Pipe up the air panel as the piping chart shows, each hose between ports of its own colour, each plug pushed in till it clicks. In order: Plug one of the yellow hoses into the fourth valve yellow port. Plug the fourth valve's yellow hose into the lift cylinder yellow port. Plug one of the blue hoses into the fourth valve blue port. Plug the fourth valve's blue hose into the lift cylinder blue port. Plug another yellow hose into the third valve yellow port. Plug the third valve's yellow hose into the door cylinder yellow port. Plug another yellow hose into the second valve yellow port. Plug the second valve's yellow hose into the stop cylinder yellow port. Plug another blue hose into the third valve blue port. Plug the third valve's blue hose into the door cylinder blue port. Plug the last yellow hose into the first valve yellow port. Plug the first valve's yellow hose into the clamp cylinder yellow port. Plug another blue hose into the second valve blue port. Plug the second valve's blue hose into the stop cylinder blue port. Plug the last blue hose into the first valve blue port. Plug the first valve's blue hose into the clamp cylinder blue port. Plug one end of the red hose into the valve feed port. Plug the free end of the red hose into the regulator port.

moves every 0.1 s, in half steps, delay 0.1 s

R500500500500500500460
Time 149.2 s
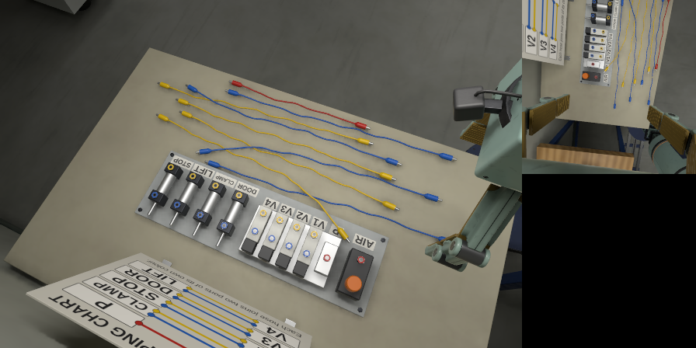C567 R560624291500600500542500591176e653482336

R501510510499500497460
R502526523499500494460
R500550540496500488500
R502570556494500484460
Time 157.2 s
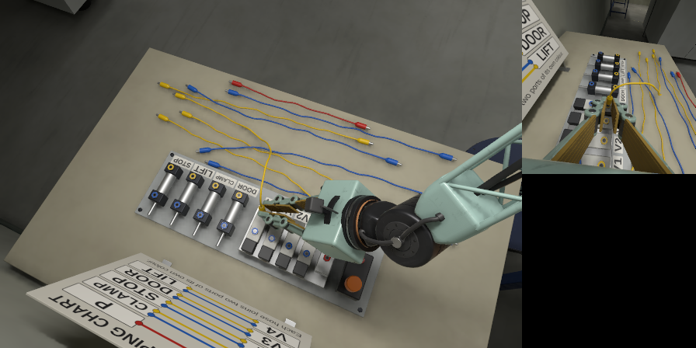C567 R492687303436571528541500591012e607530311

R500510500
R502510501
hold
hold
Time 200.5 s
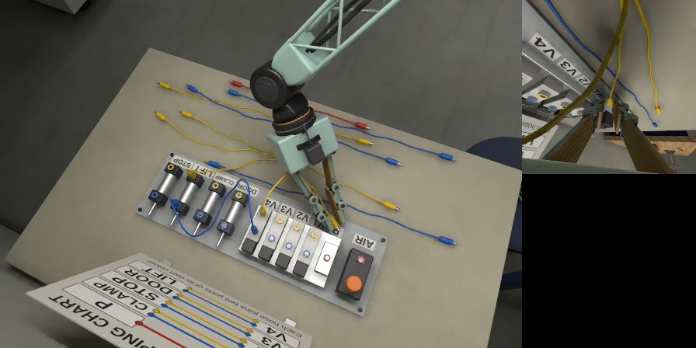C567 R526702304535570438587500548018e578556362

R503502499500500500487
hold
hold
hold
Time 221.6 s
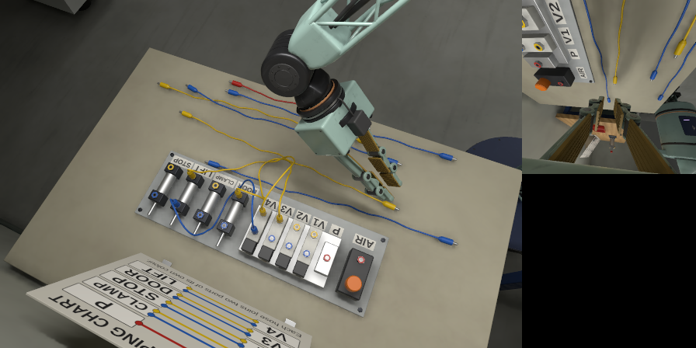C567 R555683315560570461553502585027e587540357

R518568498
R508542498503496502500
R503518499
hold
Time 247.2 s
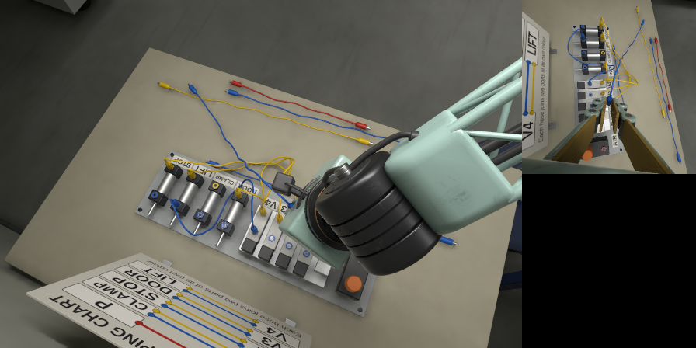C567 R504661295479593529560489579012e612520317

R461534468514500540500
R471548474514500540500
R480562480512500536500
R490578486512500529500
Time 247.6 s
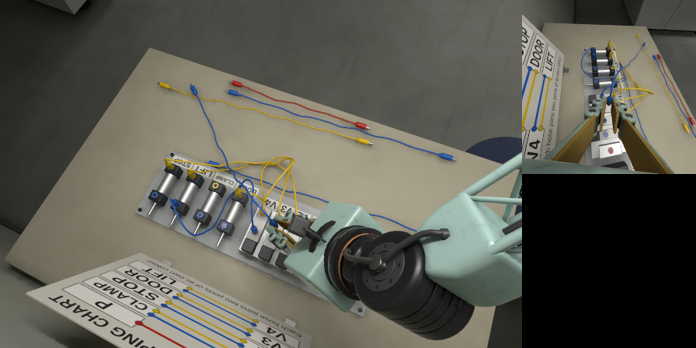C567 R497669289456582538563497578012e613525306

R494586491511500524500
R498572496509500515500
R503548499507500507500
R503524502
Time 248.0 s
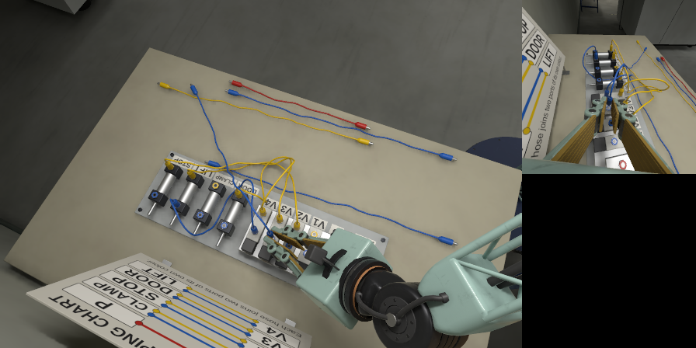C567 R496685287445571544563501577012e610539295

hold
R501502503500500500500
hold
hold
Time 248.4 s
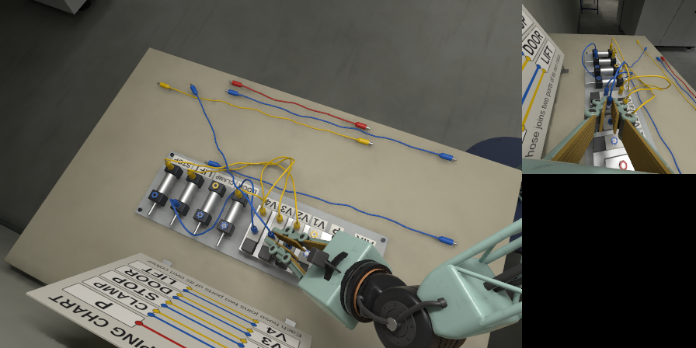C567 R496686287445571544563501578012e609539295

R499506502
R499512502
R499514502
R500512500
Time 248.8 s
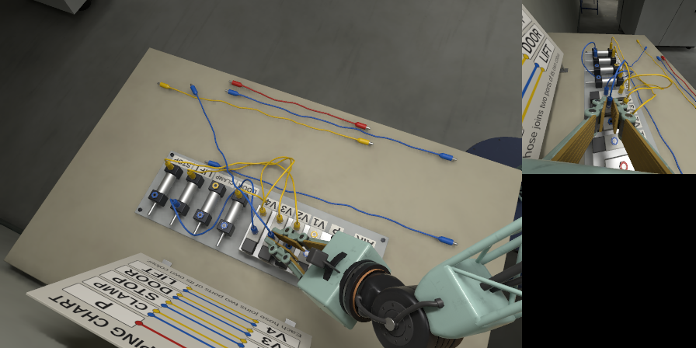C567 R496688288445571544563500577012e609541294

R501512498
R500518500
R500522500
R500524500
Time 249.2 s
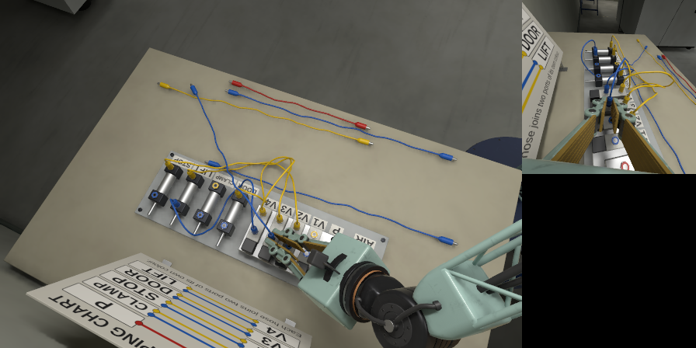C567 R496690287445571545563501577012e608542294

R500528500
R500530500
R500522500
hold
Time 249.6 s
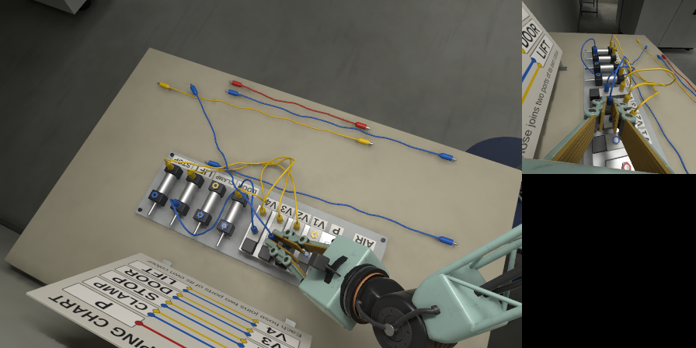C567 R496691287444569545563501577012e607544292

hold
R500510500
R499502502496498495510
R500500500498498496508
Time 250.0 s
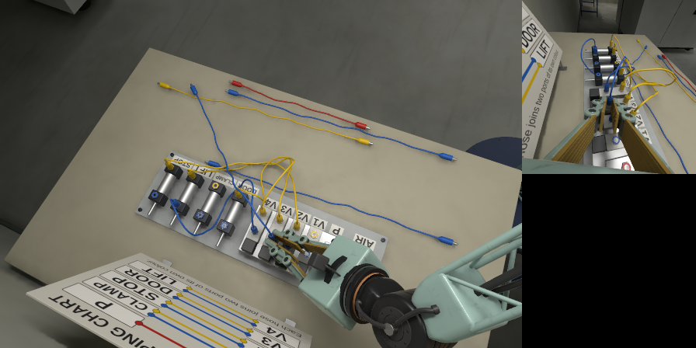C567 R496691287445570545563500578013e608544293

R500500500
R500500500498500499500
hold
hold
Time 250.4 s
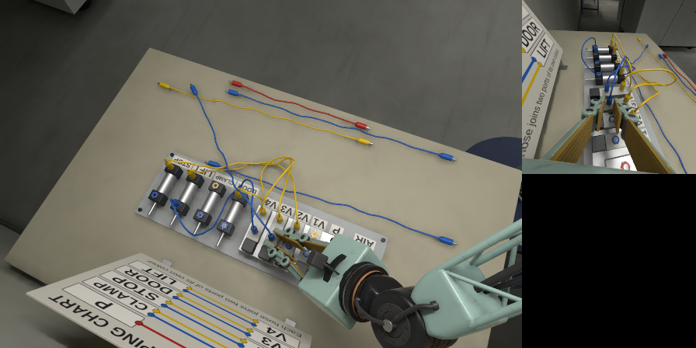C567 R496691287445571544563500578021e608543293

hold
hold
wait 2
R510482492500502500500
R519458486500506500500
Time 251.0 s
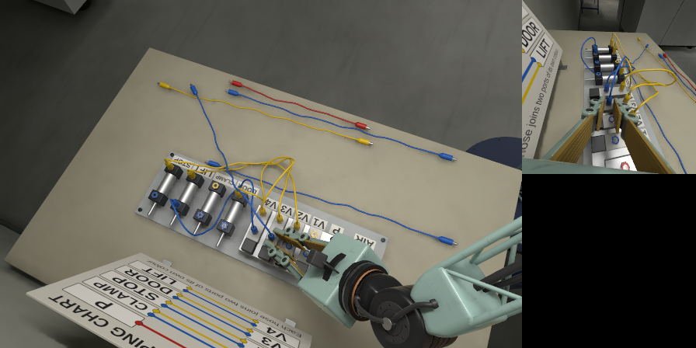C567 R496691288445571544563500578021e608543294

R518426495498510499500
R505408515499512497500
R486410543498514496500
R469424566499514497500
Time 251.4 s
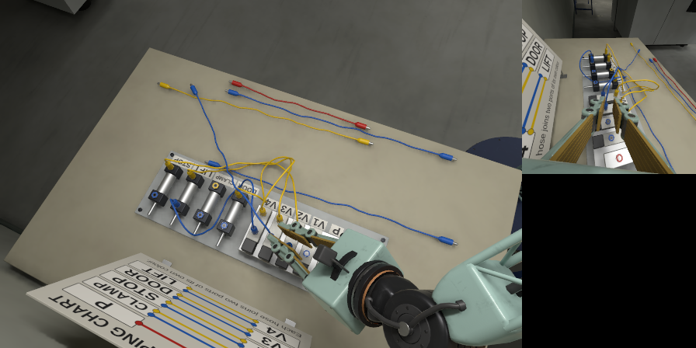C567 R498675288448572547568501573021e613535295

R455444585499514497500
R450458592500512500500
R447470597500510500500
R445478596502508501500
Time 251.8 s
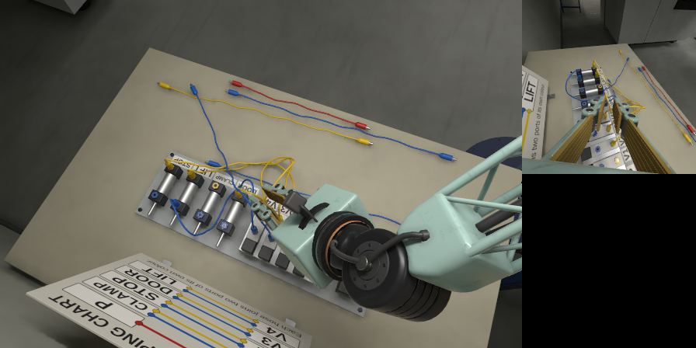C567 R489664306454573550574501567021e610529307

R445486596502508501500
R444492597502508501500
R444498597502506501500
R446504598502504501500
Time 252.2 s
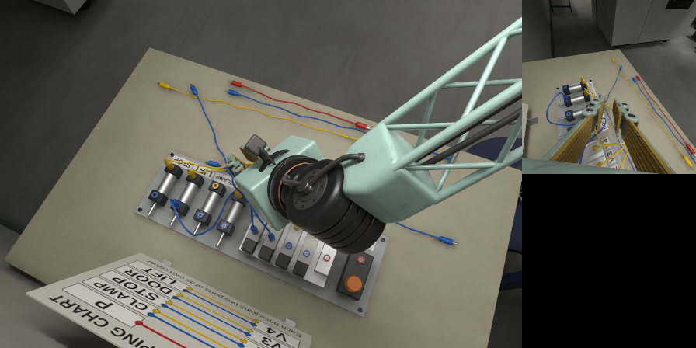C567 R477661327458574553578500562021e603531318

R445506596501504503500
R445508596501506503506
R445514596501506503500
R445520596502504504500
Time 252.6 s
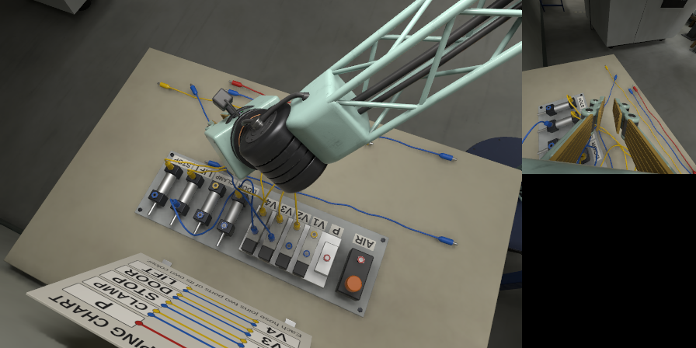C567 R464663350461574555581500558027e593538332

R445524596502504504500
R446528594501504503500
R448534592501506503500
R449538591502506504500
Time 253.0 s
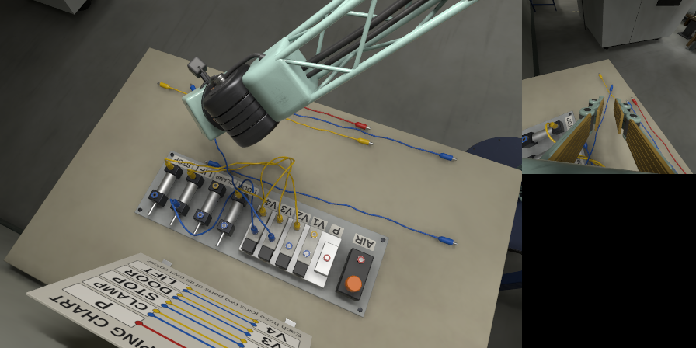C567 R454668368464574556584499555027e586545340

R448546588502504504500
R449552586501504506500
R452560581500504504500
R455570573501506503500
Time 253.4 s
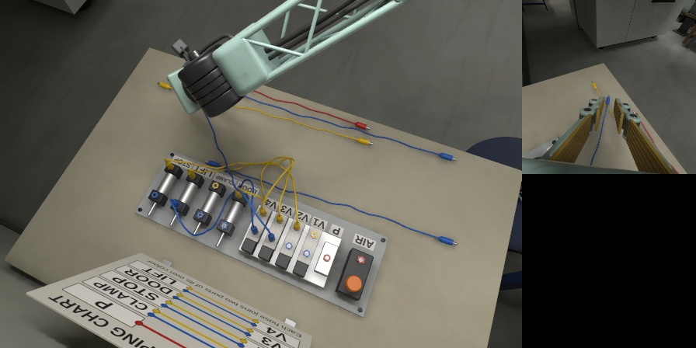C567 R442680389467575558587500550027e575564353

R464580560501504503500
R472586544502504504500
R484570525
R492546509502500504500
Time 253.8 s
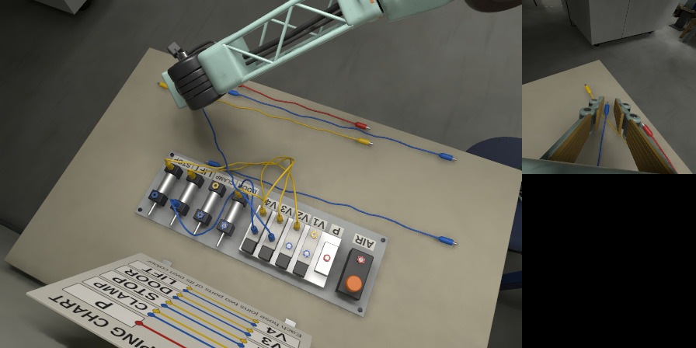C567 R436696399470575559589499546027e569583358

R497518501
R498506499
hold
hold
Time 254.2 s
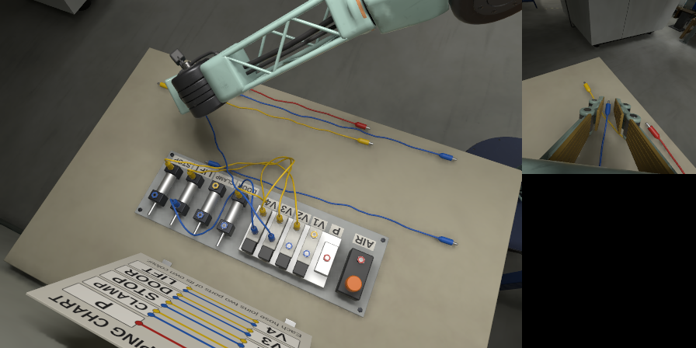C567 R436699399469574559589500546027e568585358

R499512497500498500493
R501524498
R501528498
R501520498
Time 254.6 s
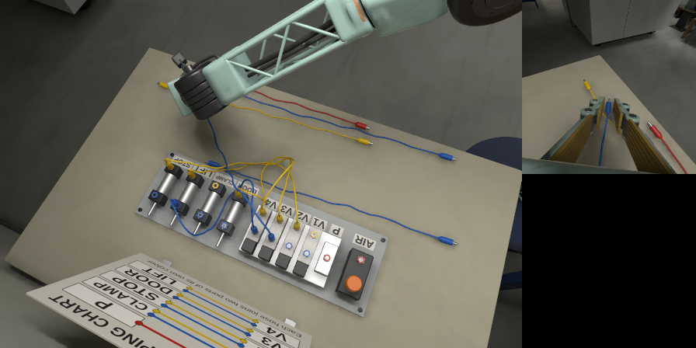C567 R436703399469574559588500547020e568587358

R500510500
R500506500
hold
R500506500500500500481
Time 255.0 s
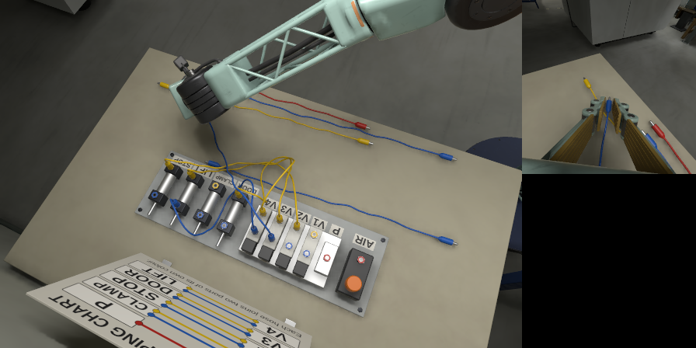C567 R436703399468574559588500547019e568588358

hold
hold
hold
hold
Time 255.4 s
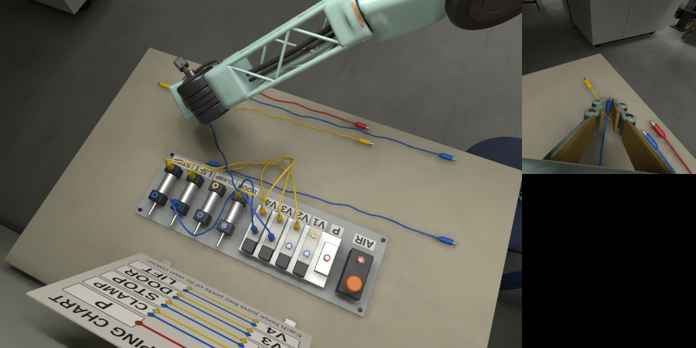C567 R436704399468574559588501547013e568588358

hold
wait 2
R504482498497500498500
R504458493493502496500
R507426478486502496500
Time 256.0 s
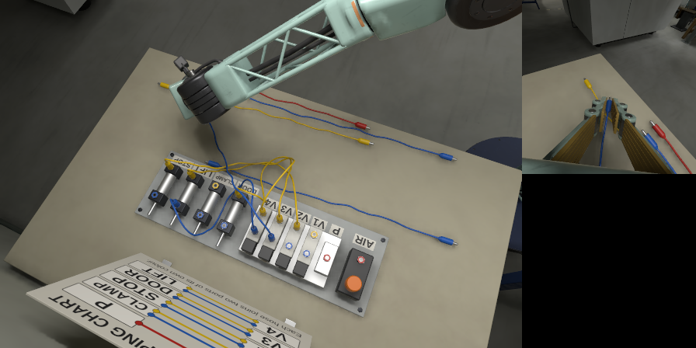C567 R436703399468574559588501547012e568586358

R511412462480504494500
R519408445474506493500
R519416434469508492500
R521430423468508491500
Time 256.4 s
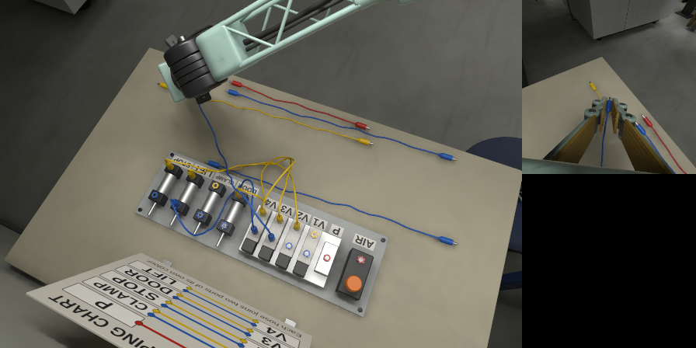C567 R439684389472583548590505544012e573569358

R523438413468506491500
R526446408468504491500
R526450405466504490500
R526456400466504490500
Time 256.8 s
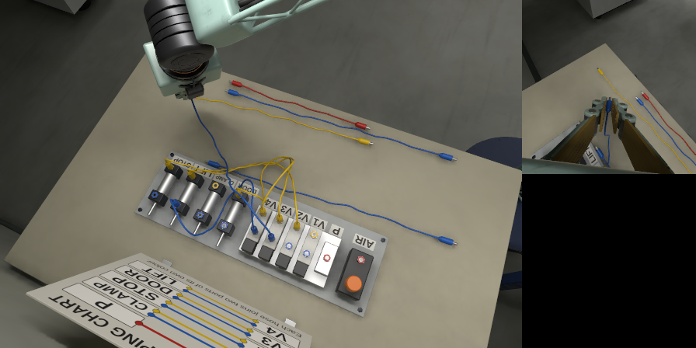C567 R444671371477592531592510539012e577560356

R526464400467504488500
R530468398467502488500
R528472397467502488500
R530478395467502488500
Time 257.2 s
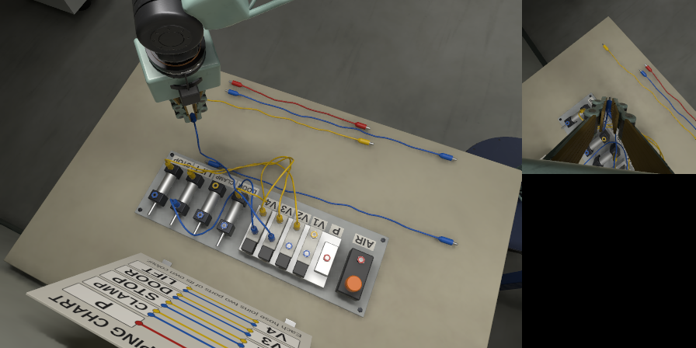C567 R449664353483598514593511535012e578556355

R530484395467502488500
R531488394465502487500
R528494394464504486500
R525504402461504487500
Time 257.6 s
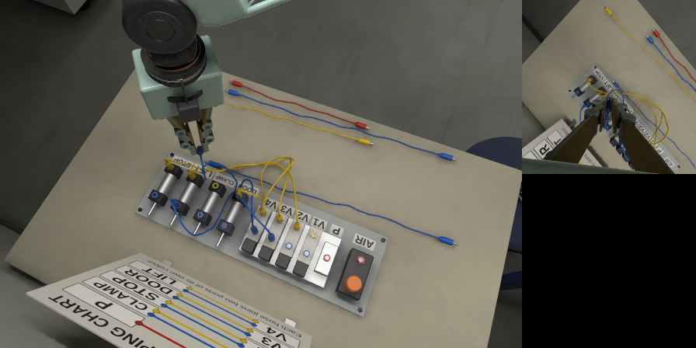C567 R456660328491599491595512529012e579556351

R524510411458504487500
R521518428457504486500
R517528444457504486500
R513536458457504486500
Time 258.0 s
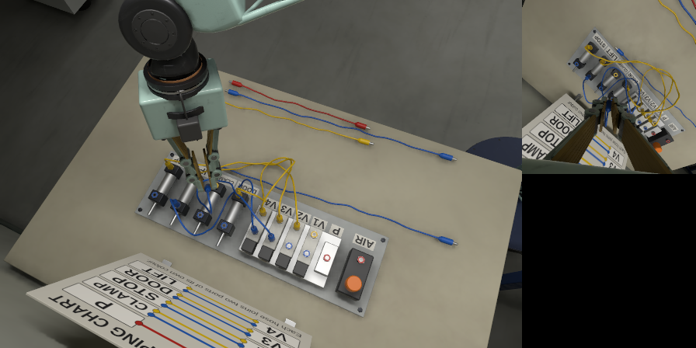C567 R460662312498595470597510524012e577559353

R510540470458506487500
R506548480458506487500
R503552488458506487500
R499566494460506488500
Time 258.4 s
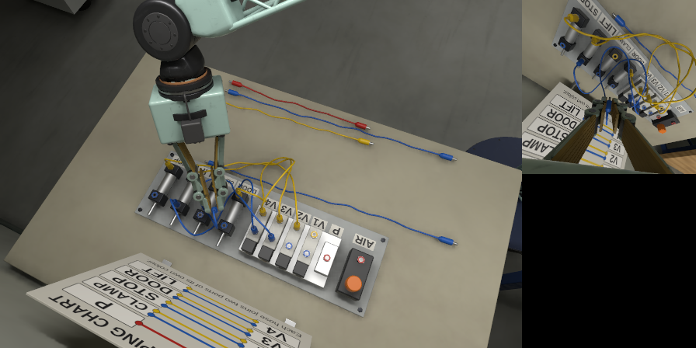C567 R463670305504584446598506518012e573568360

R499576497466504490500
R498566499475504494500
R500542500485502497500
R502518501
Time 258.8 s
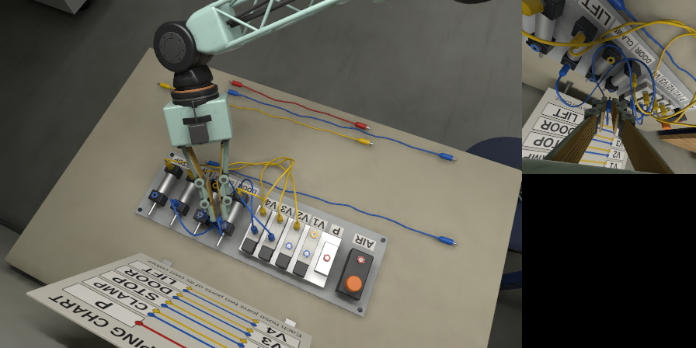C567 R463684304508569428599503514012e567586368

R500508500
hold
hold
R500506500
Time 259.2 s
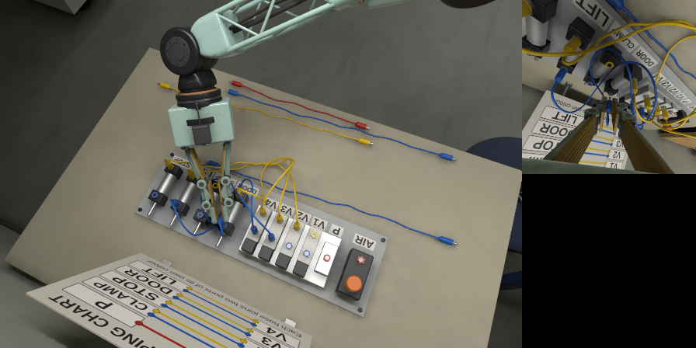C567 R463687304508567426599503513012e567588369

R500510500
R500512500
R500510500
R500514500
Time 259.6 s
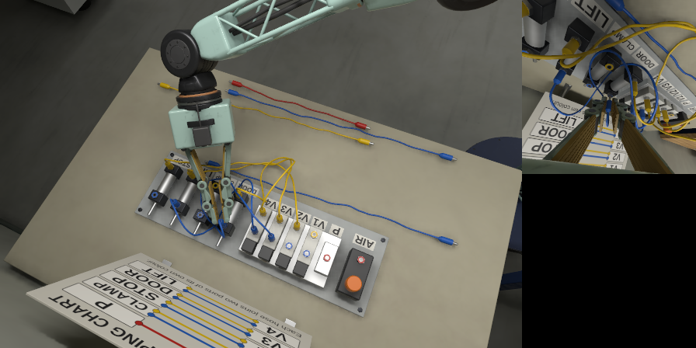C567 R463689304508567427599503513012e567590369

R500518500
R500524500
R500526500
R500528500
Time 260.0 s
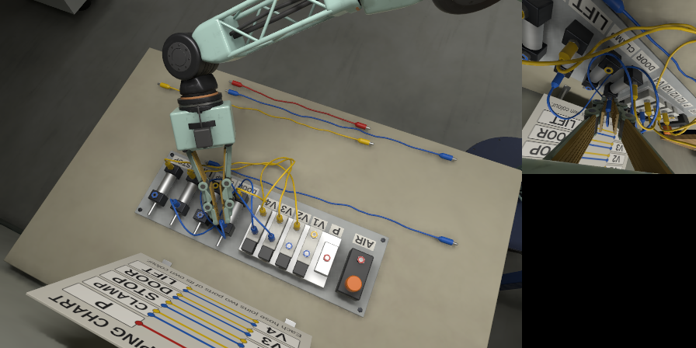C567 R463691304508567426599503514012e566592369

R500530500
hold
R500522500
hold
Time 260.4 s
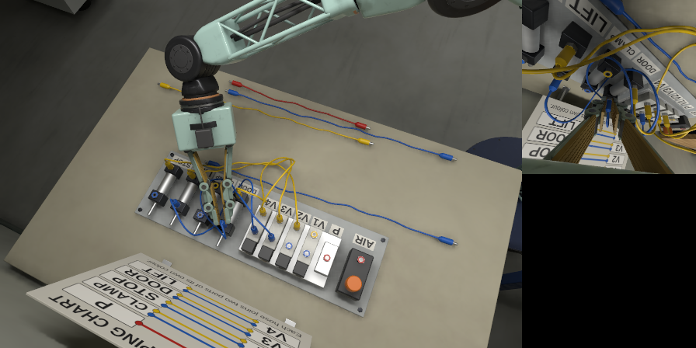C567 R463692305508566425599503513012e566593369

hold
R501510498
R501502498506500499510
R501500498506500499508
R500500500503500499500
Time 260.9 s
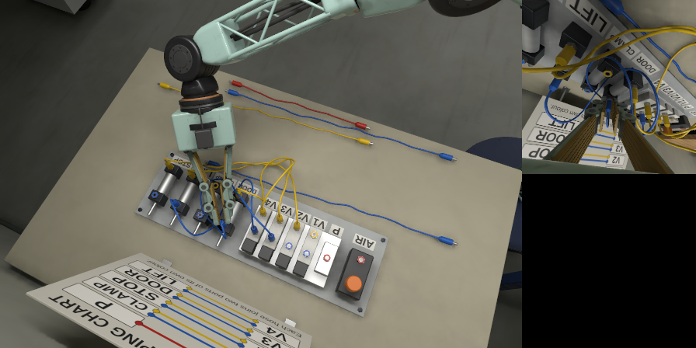C567 R463692305508567426599503514016e566592369

hold
hold
hold
R499482513500498500500
R498460529499492502500
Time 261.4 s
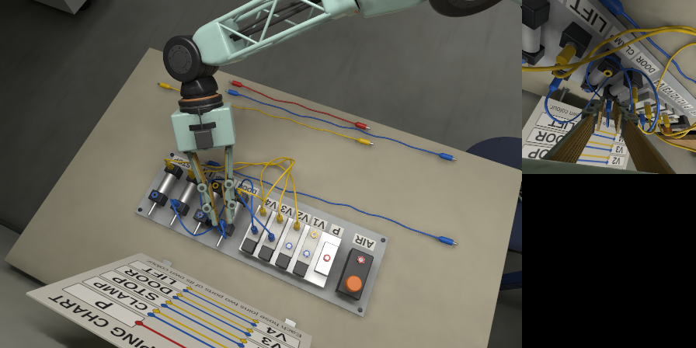C567 R463692304508567426599503513021e566592369

R504434541502482508500
R513422542504472512500
R529414540506466513500
R544418543507464512500
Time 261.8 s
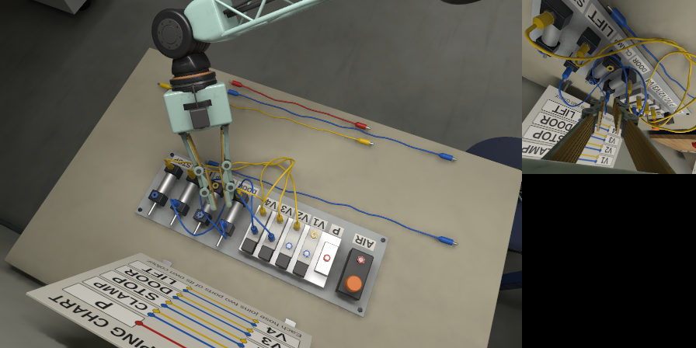C567 R464680312513569428597508525021e567589372

R564424544506466506500
R577434547506468499500
R586450551505472496500
R593462551504472493500
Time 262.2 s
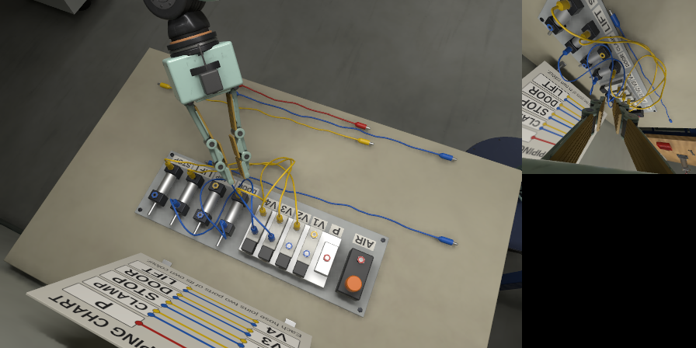C567 R478663323524573436587513548021e573568375

R601474551505472492500
R601488551505472492500
R603498550505472492500
R601506551505472492506
